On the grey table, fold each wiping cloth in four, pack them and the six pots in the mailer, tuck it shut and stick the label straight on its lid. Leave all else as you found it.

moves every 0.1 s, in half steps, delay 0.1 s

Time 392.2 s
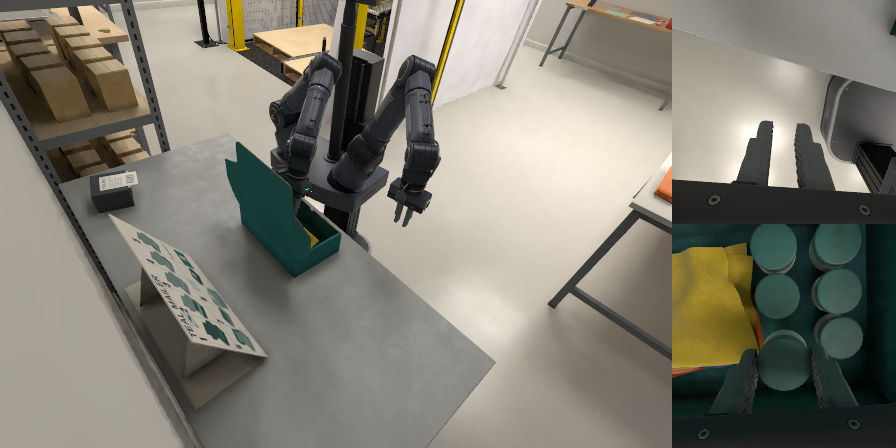C543 R478700475485598486433500574041e499611554 L564676444500600500421500561018e567594520

R492532497
R494528499
R496526501
R500522502
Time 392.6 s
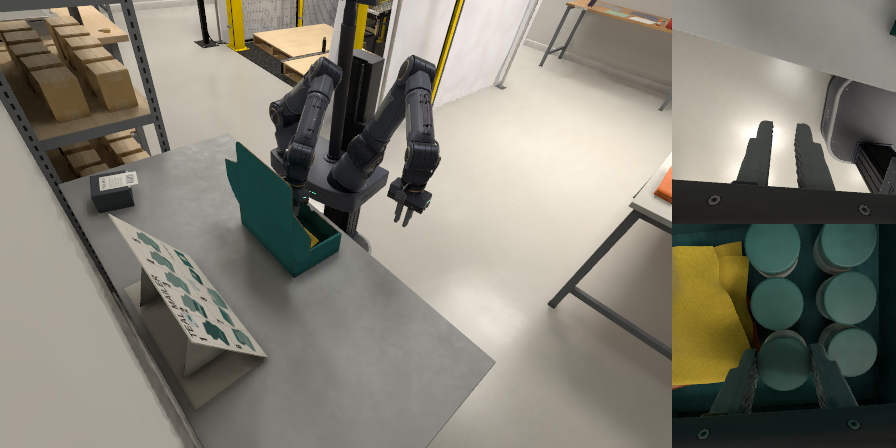C543 R477707474485598486433500574041e500614551 L564675444500600500421500561018e567594520

R500516502
hold
hold
hold
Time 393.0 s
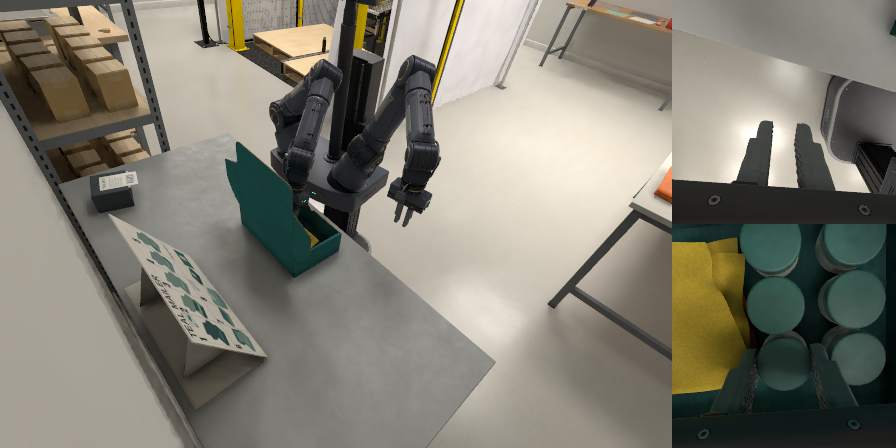C543 R477710474485598486433500574041e500615549 L564675444500600500421500561018e567594520

R502498502500500500506
R502498500
hold
hold
hold
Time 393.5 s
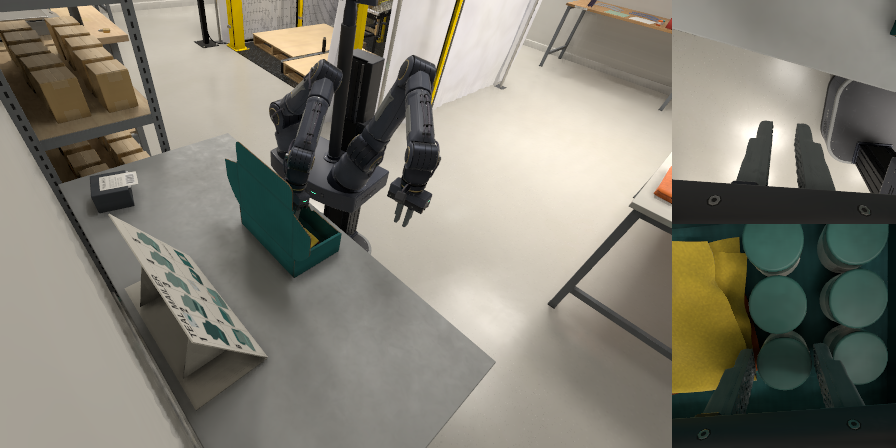C543 R477710474485598486433500574047e500615549 L564675444500600500421500561018e567594520

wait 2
R501488504
R503478507
R507468507
R507464507
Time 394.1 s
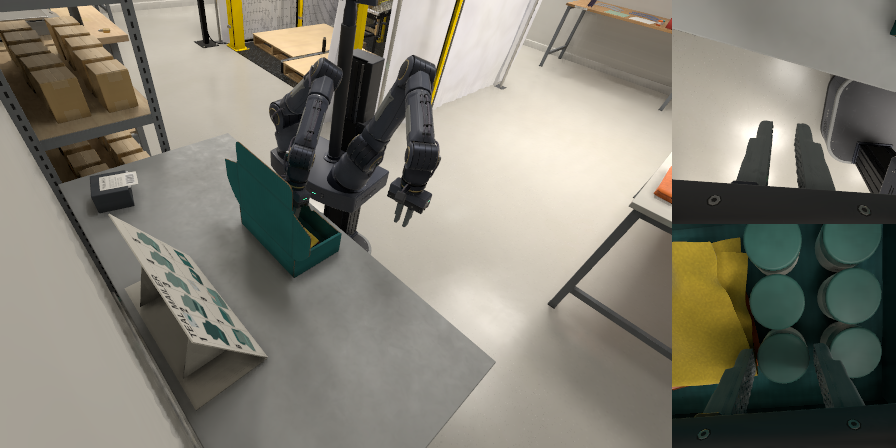C543 R477707474485598486433500574047e500614550 L564675444500600500421500561018e567594520

R509456510
R511448510
R512440512
R512438512
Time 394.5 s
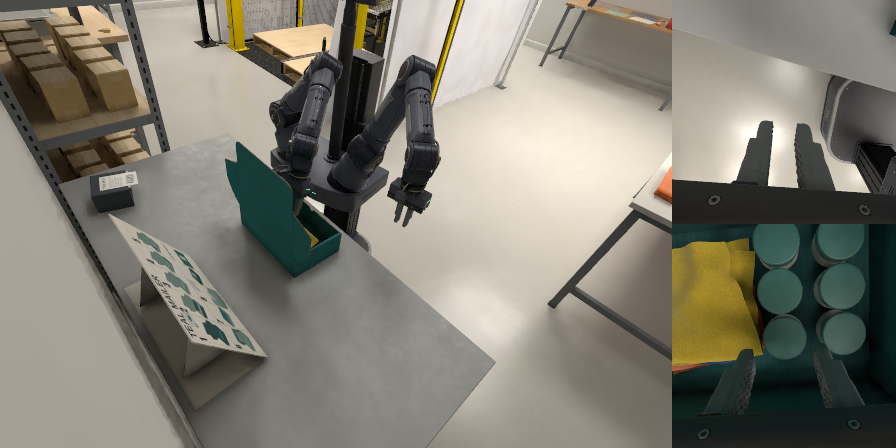C543 R480698476485598486433500574047e500611555 L564675444500600500421500561018e567594520

R509458508
hold
hold
hold
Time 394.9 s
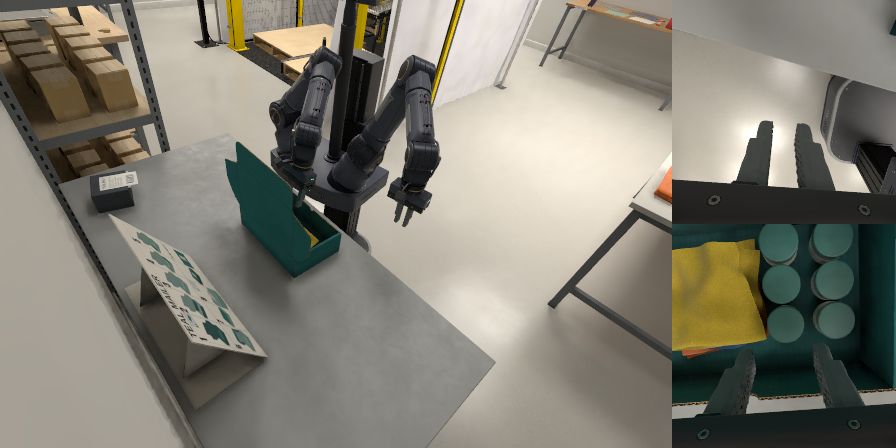C543 R481691477485598486433500574047e499608559 L564675444500600500421500561018e567595520

hold
R490482511500488500497e494488511 L485490495500514502507
R479466519500476500500e478474523 L467482488497528504500
R474458522500470498500e465468527 L458478485497536504500
R474460520502468498500 L458478485498536502500
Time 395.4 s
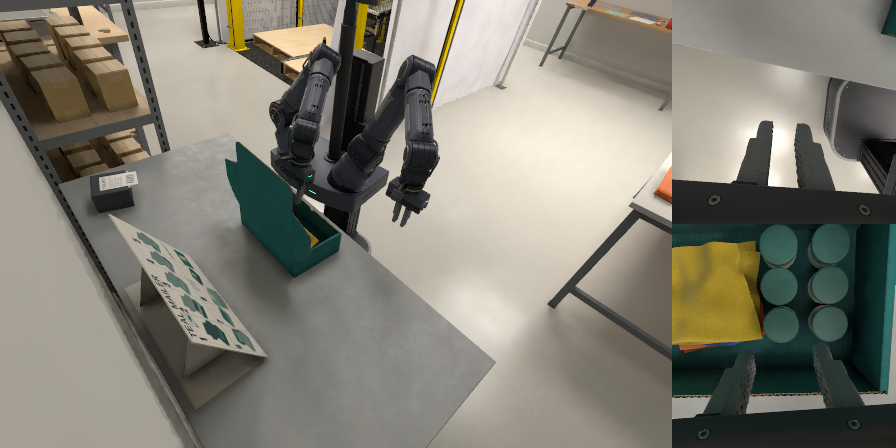C543 R479688478486598485427500568047e497605561 L561674443499600500427499568018e566594519

R475462518502468500497 L458478483497534504500
R475462518502470500497 L456478482497534504500
R472462520502470498497 L456480482497534504500
R470462519502470498497 L454480482497536504500
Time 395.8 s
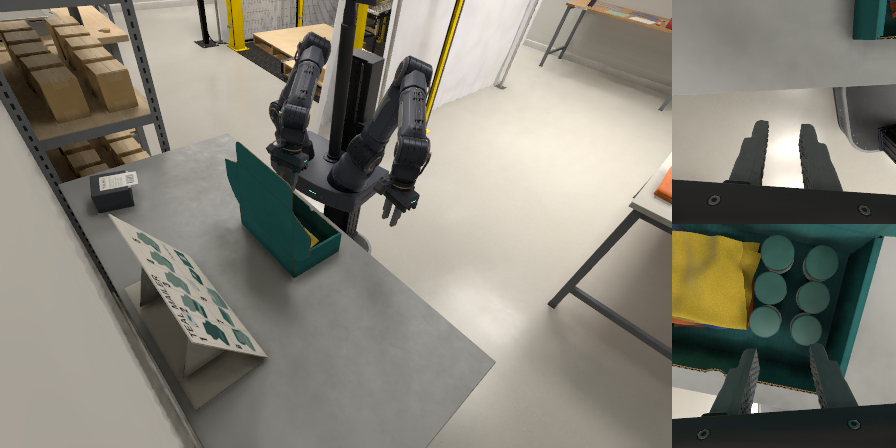C543 R474680482490598483413500550041e489599566 L552670439496600499447499584025e563594516

R470464519502470498497 L454478482497536504500
R472466520502468500497 L454478482497534504500
R473468518500470500497 L456480482497534504500
R471466517500470500497 L454480482497536504500
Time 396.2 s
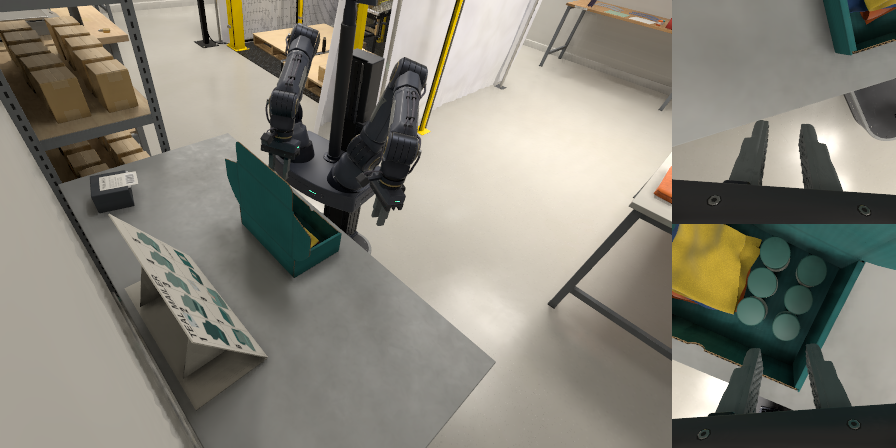C543 R468672485495598483404500529035e479595571 L543666434494600498470499595025e559594512

R466466519502470500497 L454480482500534502500
R461464518502468500497 L450478483500534502500
R459464517502470500497 L448476483499534504500
R457464515502470500496 L450474485499534504500
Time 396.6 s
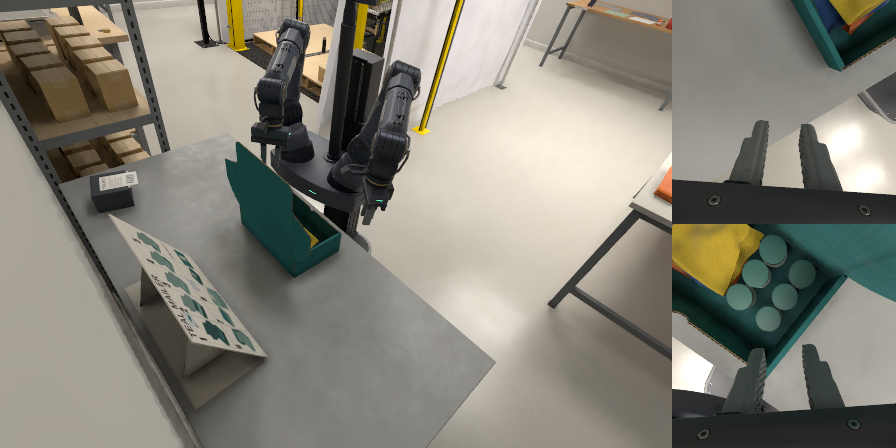C543 R461665488499599483400500506029e471593575 L533662430491600500495500600025e553595507

R457462513502470500500 L448474483500536502500
R456466511502470500500e475498502 L446476483500534502500
R454468508502470500500 L446476483502534502500
R456472507502470500500 L448478481502534502500
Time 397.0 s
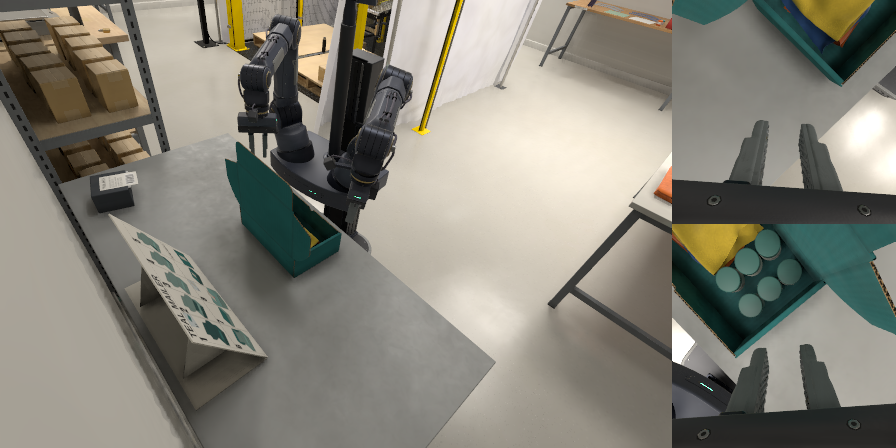C543 R451658491502599485401500484025e464592577 L521657426490599503521500598025e547597501

R457476503502470500500 L448480481499534504500
R460480499500470500500 L448482481499534504500
R460484495500468500500 L449486479499536504500
R465490492502468500500 L449492475500536502500
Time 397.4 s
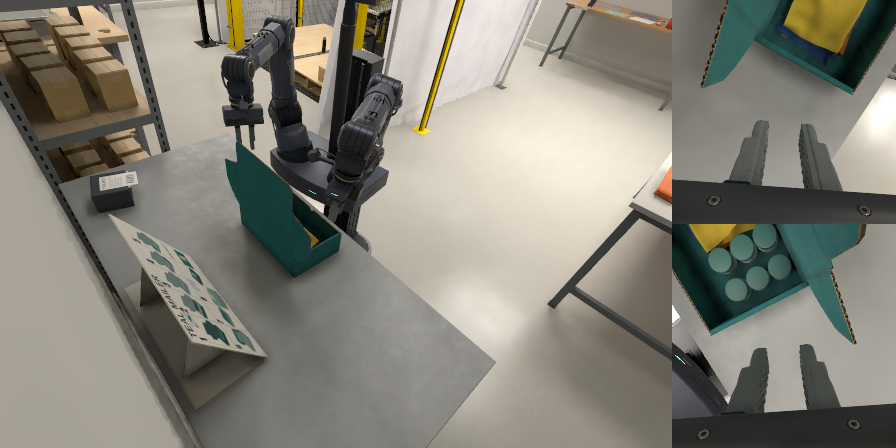C543 R442653491505599486407500463025e458592575 L511652421489599506545500590025e540601493

R466498486502470500500 L454498474500532500500
R465504478500472500500 L454504472500530500500
R462510471500472500500 L454508470500530502500
R465512470500472500500 L456512470500528502500
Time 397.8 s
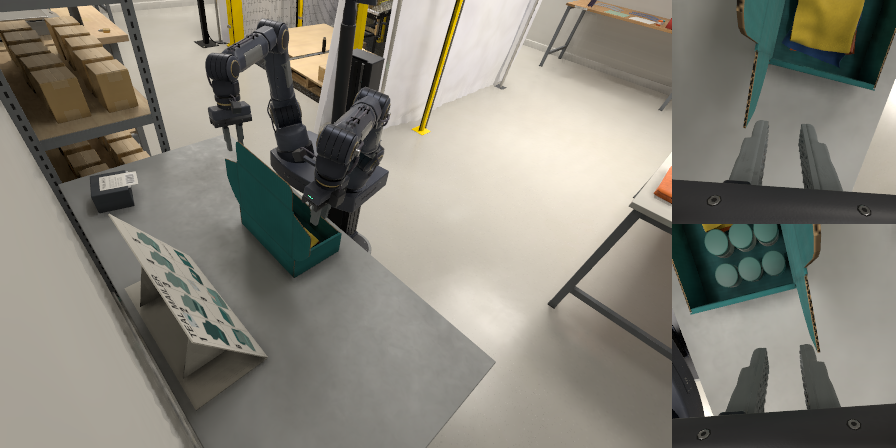C543 R435652487508599489418500443025e454594569 L501652415490599509565500576025e531608483

R479508480 L475510482500516500500
R493502495498494500500
hold
hold
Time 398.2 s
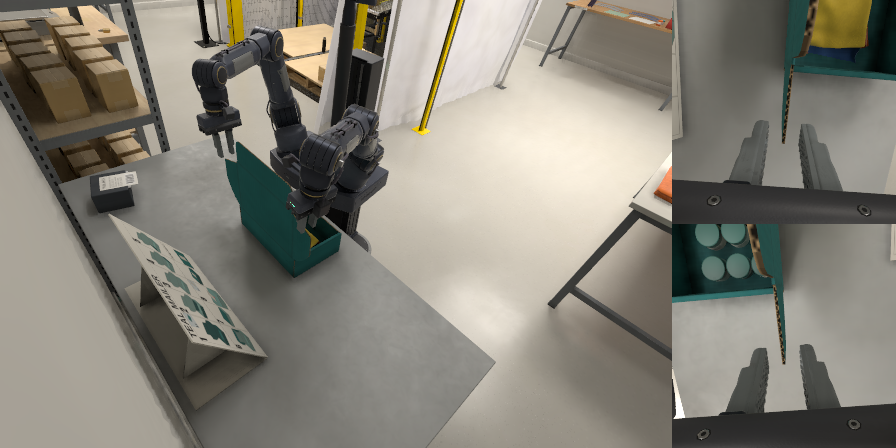C543 R430654482510599490426501433025e451597563 L495654411491599511574500567025e526615477

R502514500 L497514504
R504530499 L495530505
R507540497 L495538505
R507538497e510504489 L495536505
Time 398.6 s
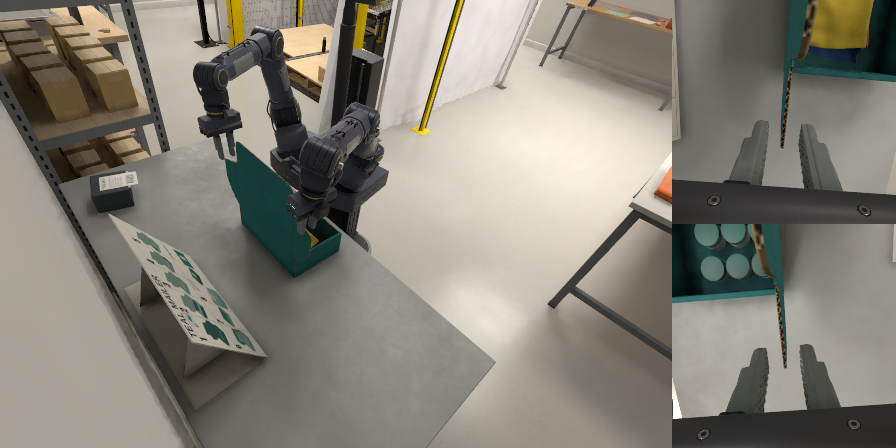C543 R430657482510599490426500433025e451597562 L494657411491599511574500567025e526614478

R507538497 L495538505
R506534499 L495534505
R504520501 L497520506
hold
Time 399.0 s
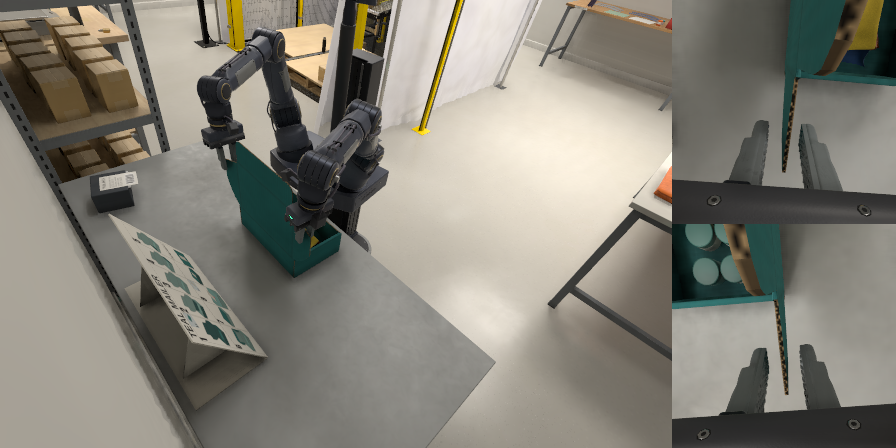C543 R432665481510599490426500433025e452598561 L493665412491599511574500567025e527613479

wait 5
R500500502 L502498502
hold
hold
hold
